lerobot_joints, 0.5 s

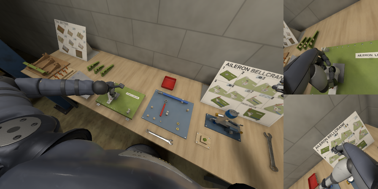R joints -10 58 44 131 -110 75 -81, 461 -384 359, 58 69 -43, 63 -72 -29, 96, tips 15 -12 123, 21 106 124, 4 106 125, -13 107 122, -28 104 102. L joints 59 74 -92 126 24 -70 96, 439 329 51, 0 -1 -100, -91 -41 0, 9, tips 18 -29 107, 18 -64 108, 7 -44 74, -10 -40 66, -22 -39 59. Torso joints 761. Base. Head 17 56. Camera 118 21 613, 54 16 -83, 29 -96 0
{"right_j1.pos": -10.3, "right_j2.pos": 58.3, "right_j3.pos": 44.0, "right_j4.pos": 130.7, "right_j5.pos": -110.1, "right_j6.pos": 75.4, "right_j7.pos": -81.0, "right_grip.pos": 100, "right_thumb_x.pos": 14.9, "right_thumb_y.pos": -12.0, "right_thumb_z.pos": 123.1, "right_index_x.pos": 21.1, "right_index_y.pos": 105.6, "right_index_z.pos": 124.2, "right_middle_x.pos": 3.9, "right_middle_y.pos": 106.3, "right_middle_z.pos": 125.3, "right_ring_x.pos": -12.5, "right_ring_y.pos": 106.7, "right_ring_z.pos": 121.6, "right_little_x.pos": -28.1, "right_little_y.pos": 104.4, "right_little_z.pos": 102.2, "left_j1.pos": 59.5, "left_j2.pos": 73.7, "left_j3.pos": -91.7, "left_j4.pos": 126.4, "left_j5.pos": 24.5, "left_j6.pos": -69.5, "left_j7.pos": 95.8, "left_grip.pos": 10, "left_thumb_x.pos": 17.6, "left_thumb_y.pos": -29.4, "left_thumb_z.pos": 106.8, "left_index_x.pos": 17.6, "left_index_y.pos": -64.0, "left_index_z.pos": 108.0, "left_middle_x.pos": 6.6, "left_middle_y.pos": -43.8, "left_middle_z.pos": 74.3, "left_ring_x.pos": -9.7, "left_ring_y.pos": -39.9, "left_ring_z.pos": 66.0, "left_little_x.pos": -21.7, "left_little_y.pos": -38.8, "left_little_z.pos": 59.3, "t1.pos": 761.1, "forward.pos": 0.0, "left.pos": 0.0, "turn_left.pos": 0.0, "pan.pos": 16.8, "tilt.pos": 55.7}

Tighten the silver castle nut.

{"right_j1.pos": -10.4, "right_j2.pos": 58.2, "right_j3.pos": 44.1, "right_j4.pos": 130.8, "right_j5.pos": -110.2, "right_j6.pos": 75.4, "right_j7.pos": -81.0, "right_grip.pos": 100, "right_thumb_x.pos": 14.9, "right_thumb_y.pos": -12.0, "right_thumb_z.pos": 123.1, "right_index_x.pos": 21.1, "right_index_y.pos": 105.6, "right_index_z.pos": 124.3, "right_middle_x.pos": 3.9, "right_middle_y.pos": 106.3, "right_middle_z.pos": 125.3, "right_ring_x.pos": -12.6, "right_ring_y.pos": 106.7, "right_ring_z.pos": 121.6, "right_little_x.pos": -28.2, "right_little_y.pos": 104.3, "right_little_z.pos": 102.2, "left_j1.pos": 58.7, "left_j2.pos": 61.5, "left_j3.pos": -87.5, "left_j4.pos": 122.0, "left_j5.pos": 33.0, "left_j6.pos": -98.2, "left_j7.pos": 124.4, "left_grip.pos": 10, "left_thumb_x.pos": 17.5, "left_thumb_y.pos": -29.3, "left_thumb_z.pos": 106.8, "left_index_x.pos": 17.8, "left_index_y.pos": -64.0, "left_index_z.pos": 107.9, "left_middle_x.pos": 6.6, "left_middle_y.pos": -43.8, "left_middle_z.pos": 74.5, "left_ring_x.pos": -9.8, "left_ring_y.pos": -40.0, "left_ring_z.pos": 65.9, "left_little_x.pos": -21.6, "left_little_y.pos": -38.8, "left_little_z.pos": 59.3, "t1.pos": 761.7, "forward.pos": -0.1, "left.pos": 0.0, "turn_left.pos": 0.0, "pan.pos": 16.8, "tilt.pos": 55.7}
